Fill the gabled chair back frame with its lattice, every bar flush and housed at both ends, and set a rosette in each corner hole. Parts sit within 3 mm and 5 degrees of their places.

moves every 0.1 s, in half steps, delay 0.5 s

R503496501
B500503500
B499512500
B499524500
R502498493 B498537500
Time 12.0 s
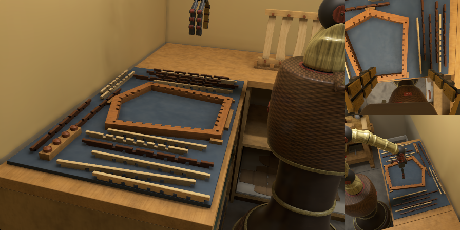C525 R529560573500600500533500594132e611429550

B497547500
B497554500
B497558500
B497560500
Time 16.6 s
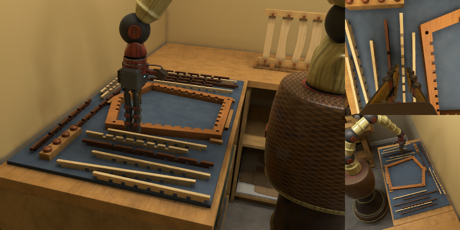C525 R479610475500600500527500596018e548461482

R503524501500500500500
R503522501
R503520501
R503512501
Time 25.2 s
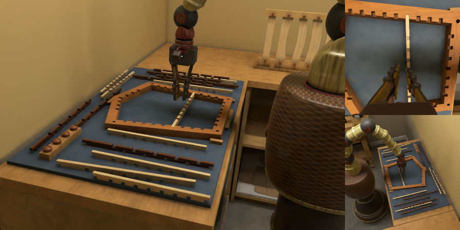C525 R509610544500600500597500474017e563454519

R393496599503498503500
R390496598
R392498597
R401498590
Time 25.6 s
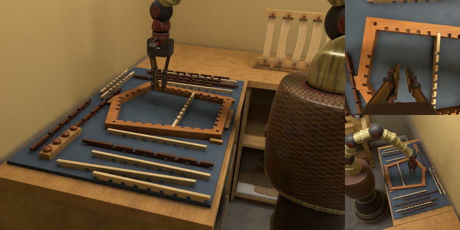C525 R487610564501600499596499474017e553465529

R414500580
R425502568
R441502552
R459502536
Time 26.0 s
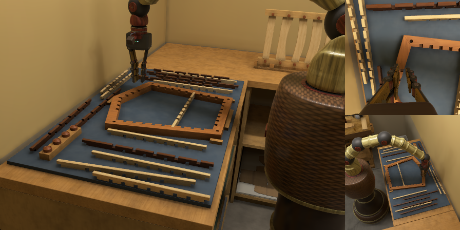C525 R466609584501600499597499475017e542483539

R481498519
R495496506
R501494497
hold
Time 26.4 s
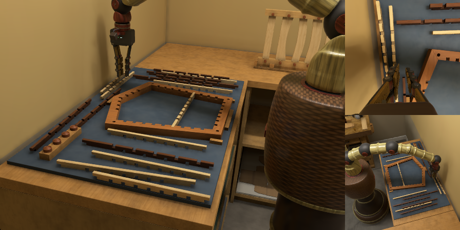C525 R450610598501600499597499475017e535505546

R501498496500500500500
hold
hold
hold
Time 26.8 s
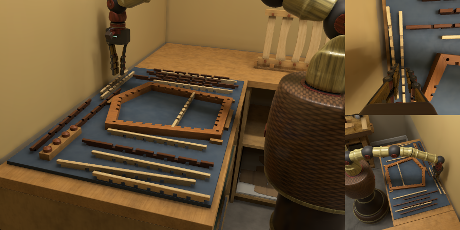C525 R447611601500600500597500475017e533510548

hold
hold
R506496494
hold
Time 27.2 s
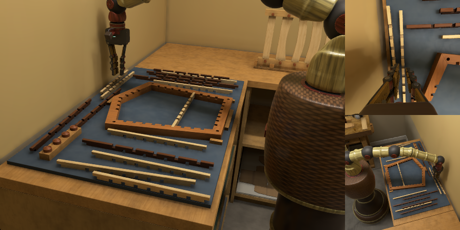C525 R446611601500600500597500475017e533511548

R506494494
hold
hold
hold
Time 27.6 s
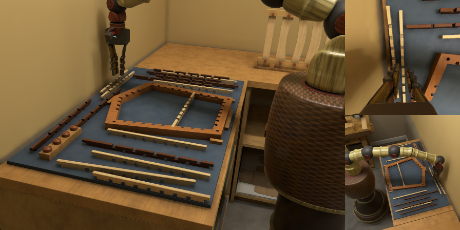C525 R447611601500600500597500474017e533511548

R503508497
R503520497
R503528497
R502526499
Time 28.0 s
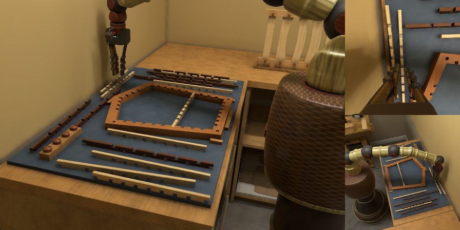C525 R447611601500600500597500475017e533510547

R504526499
R503524497
R505524496
R503520497
R503512497
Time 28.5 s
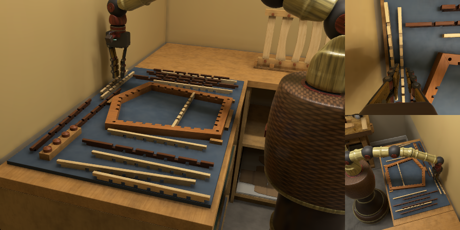C525 R447615601500600500597500475017e533513548

hold
hold
hold
R504494499500500500483
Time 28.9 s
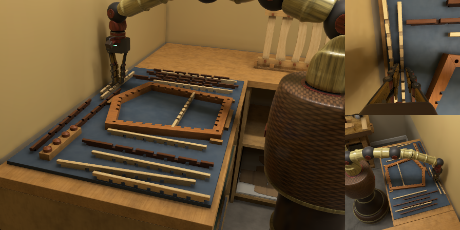C525 R447621601500600500597500475017e532517548

hold
hold
R505498496
hold
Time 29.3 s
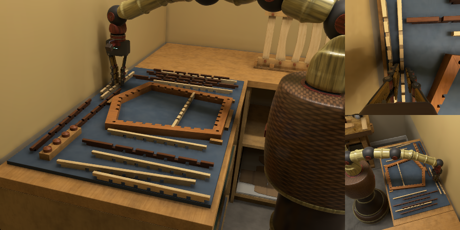C525 R447622600500600500597500475017e532518548

hold
hold
hold
R503494497
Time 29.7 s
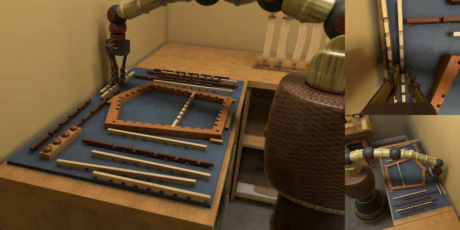C525 R447622601500600500597500475011e532518548

R503484497
R505468496
R508444493
R514428485
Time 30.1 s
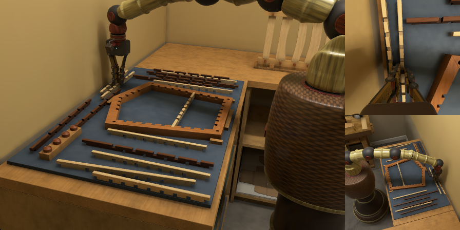C525 R447622601500600500597500474009e532518548

R531438465
R550460446
R569480428
R582486413
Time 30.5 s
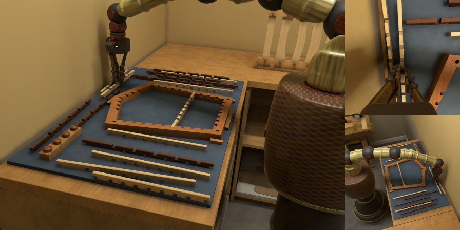C525 R447618600500600500597500475009e533513548

R592492399
R598496393
R600496391
R602498390
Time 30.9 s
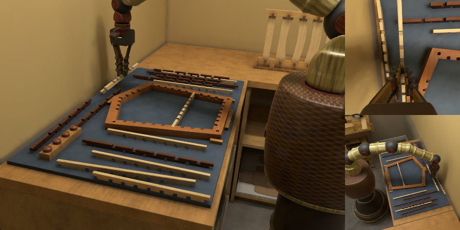C525 R456609591499600500597501474009e538492542

R602498390
R602498392
R596504398
R582512413
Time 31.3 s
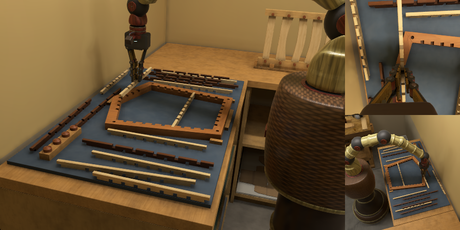C525 R474608570499600501597501475009e548472532

R560520437
R533518466
R513512489
R504502499
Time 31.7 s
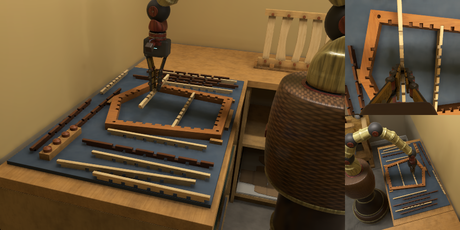C525 R494609549499600501597501475009e557459521

hold
hold
hold
hold
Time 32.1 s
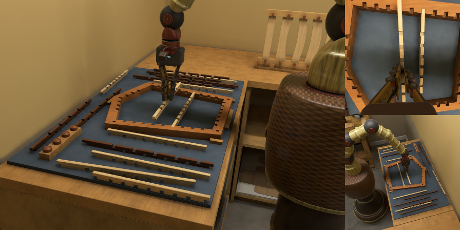C525 R502613540500600500597500475009e559458517

R499498504
hold
hold
hold
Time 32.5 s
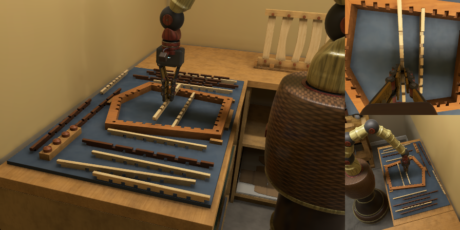C525 R502613540500600500597500475009e559458517

R501504504497502490500
R500512506494502481500
R500518506495500483500
R501518502
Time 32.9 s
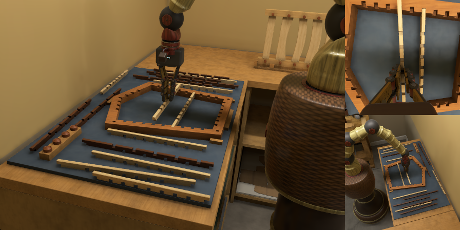C525 R502613540500600500597500475009e559458517

R504512499
R505506496
R503504497
R502504499
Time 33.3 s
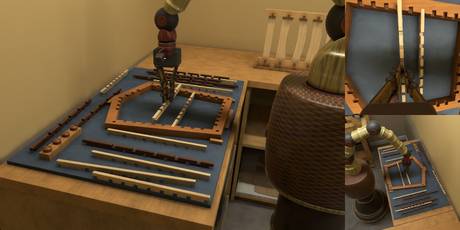C525 R502615541510599497596490474009e554462519

R501504504
R502502508
R505502509
R505502509
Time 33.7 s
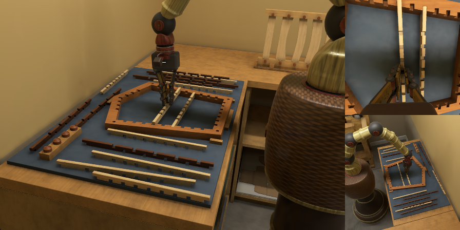C525 R502618541510600497596490474009e553464519

R502500508
R500500506
R497500505
R497500503
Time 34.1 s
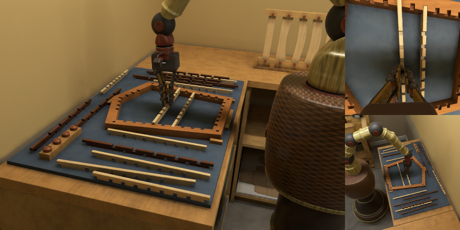C525 R502618541510599497596490474009e553464520

R495498504
R493498504
R493500504502500506500
R495500506503500510500
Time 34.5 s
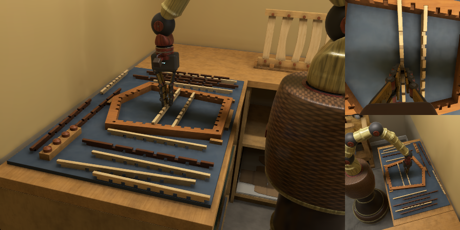C525 R501619541510599497596489474009e552465520

R497502505502500514500
R501502504502500514500
R501504504502500512500
R501504502503500510500
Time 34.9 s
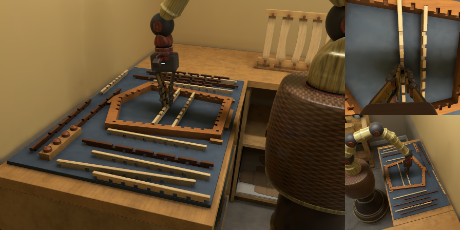C525 R501619541510599497596489474009e552465520

hold
hold
R501500504501500502500
hold
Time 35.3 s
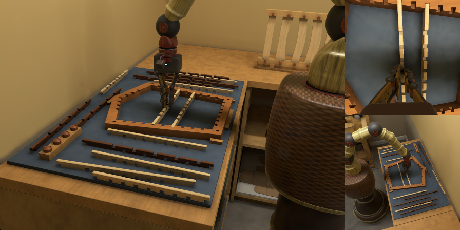C525 R502620541502600500596498474009e554463519

hold
R503496501500500500500
hold
hold
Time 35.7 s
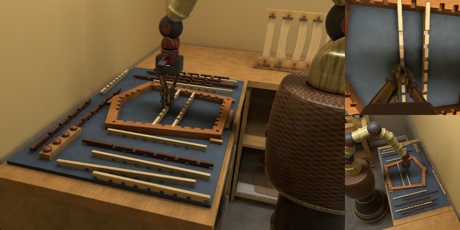C525 R502620541500600500597500474009e555463519

hold
R503496501500500500511
hold
hold
